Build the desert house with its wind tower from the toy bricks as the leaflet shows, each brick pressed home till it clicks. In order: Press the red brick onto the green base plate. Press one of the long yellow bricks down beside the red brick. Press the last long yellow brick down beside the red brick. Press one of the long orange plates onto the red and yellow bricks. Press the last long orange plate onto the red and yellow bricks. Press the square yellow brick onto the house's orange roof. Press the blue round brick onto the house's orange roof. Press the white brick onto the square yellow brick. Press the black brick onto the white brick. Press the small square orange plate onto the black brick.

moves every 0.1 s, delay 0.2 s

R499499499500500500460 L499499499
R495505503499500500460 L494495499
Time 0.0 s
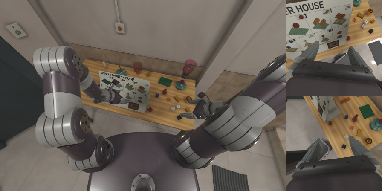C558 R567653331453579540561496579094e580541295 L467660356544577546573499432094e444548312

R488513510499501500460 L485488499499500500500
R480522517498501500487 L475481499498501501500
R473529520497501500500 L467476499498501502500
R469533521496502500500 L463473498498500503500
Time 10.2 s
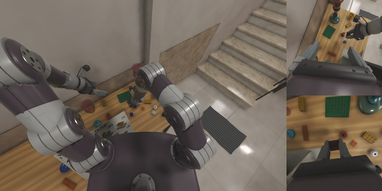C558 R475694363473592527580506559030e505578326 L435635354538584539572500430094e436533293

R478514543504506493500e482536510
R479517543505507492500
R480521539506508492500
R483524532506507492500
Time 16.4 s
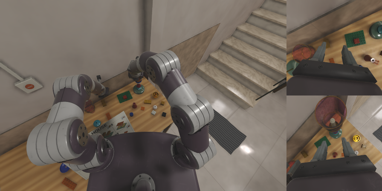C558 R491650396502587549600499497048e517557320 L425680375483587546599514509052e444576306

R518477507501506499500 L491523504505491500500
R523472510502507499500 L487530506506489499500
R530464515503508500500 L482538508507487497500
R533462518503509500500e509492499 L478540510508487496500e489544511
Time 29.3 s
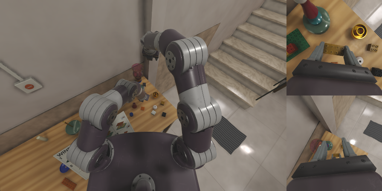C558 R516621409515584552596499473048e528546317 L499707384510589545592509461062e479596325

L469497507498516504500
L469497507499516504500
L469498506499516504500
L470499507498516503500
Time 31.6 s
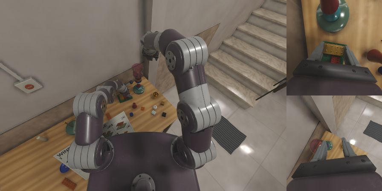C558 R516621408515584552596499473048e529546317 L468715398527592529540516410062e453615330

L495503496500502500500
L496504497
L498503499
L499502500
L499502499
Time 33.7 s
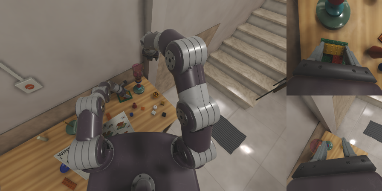C558 R516621409515584552596499473048e529546317 L465720398548585520541499409062e444623335

L501502497
hold
L501502497500500501518
hold
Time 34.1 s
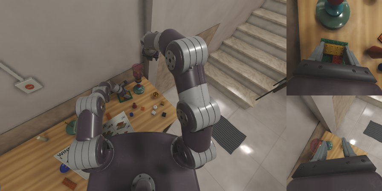C558 R516621409515584552596499473048e529546317 L465720398548585521541499409062e444623336

hold
hold
hold
hold
L501487499
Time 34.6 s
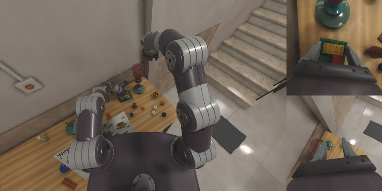C558 R516621408515584552596499473048e529546317 L465720398547586520541499409080e444623335

L499473497
L492466485502502501500
L484466470502505502500
L477474461501506501500
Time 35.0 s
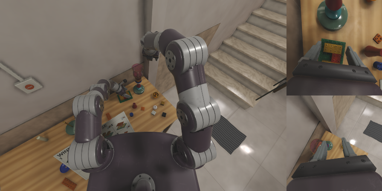C558 R516621408515584552596499473048e529546317 L463711395547586521540501408080e443612333

L471483457501507501500
L468489457500508501500
L467491458500508501500
L467492457499507501500
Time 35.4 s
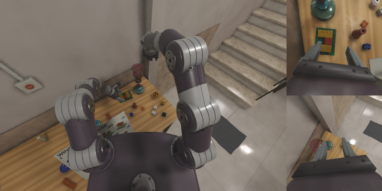C558 R516621409515584552596499473048e529546317 L451702378547586519531504405080e435598326

L465493456499507501500
L465494457499507501500e478492479
L465495457499507501500
L465496457499506501500
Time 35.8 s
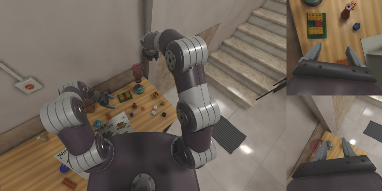C558 R516621409515584552596499473048e529546317 L436699359548586515521505402080e426592316

L464496458500506501500
L464497458500507501500
L464499457499507501500
Re500501500 L464499457499506501500e472495485
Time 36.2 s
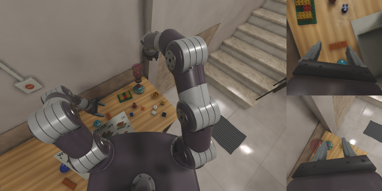C558 R516621409515584552596499473048e529546317 L421698342549586511512506401080e416589307

Re500501500 L465500457500506502500e470493486
Re500501500 L465501457500506502500e471495485
L465501457499506502500e473499483
Re499500501 L465502456499506502500e474501481
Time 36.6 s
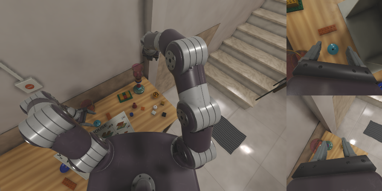C558 R516621409515584552596499473048e529546317 L405698324549587508504507400080e404587300

Re500502501 L465503457499506503500e474502480
L466505456499507503500e477504479
L467505456499507503500e479506478
L468506454499507503500e480507477
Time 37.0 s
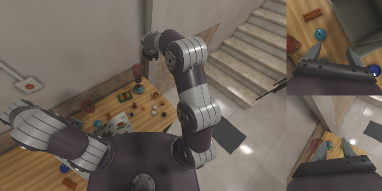C558 R516621409515584552596499473048e529546318 L390700305547588504495507400080e393588290

L470507453499507504500e484509476
L472508452498507504500e486510475
L475508451498507503500e486509475
L480509448498508503500e488509474
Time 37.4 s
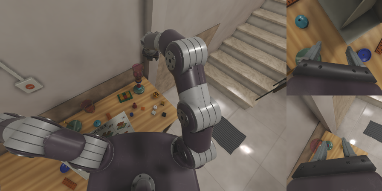C558 R516621409515584552596499473048e529546318 L376703286544590499485506401080e386591279

L485510446497508502500e490510474
L495510446496508500500e493511474
L505510445496508499500e498511474
Re500501499 L514509447496507497500e502510474
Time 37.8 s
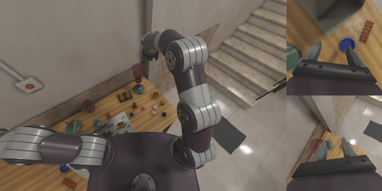C558 R516621409515584552596499473048e529546318 L370708263542590492474504404080e381596267

L522509449496507496500
L527509451496507496500
L529509455496506496500
L525507465497504497500
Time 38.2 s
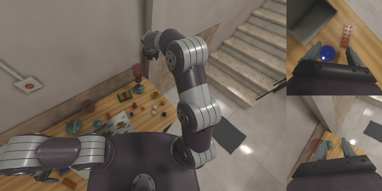C558 R516620409515584552596499473048e529546318 L378712241546587484464501407080e383599255

L519505476498503498500
L511502487
hold
L501499499
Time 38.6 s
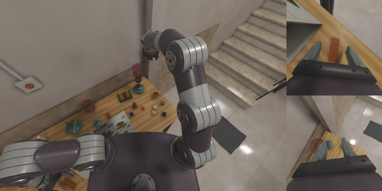C558 R516620409515584552596499473048e529546318 L386714230548585480460501408080e384601249

hold
L501500499500500500471
L499506499
L497512499500499500500
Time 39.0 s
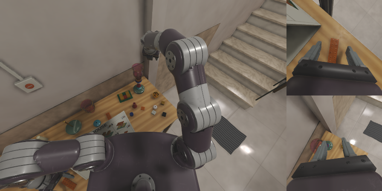C558 R516620409515584552596499473048e529546318 L387714230548585479460500408066e385601249

L498514500
L500513500
L501508500
L501503499
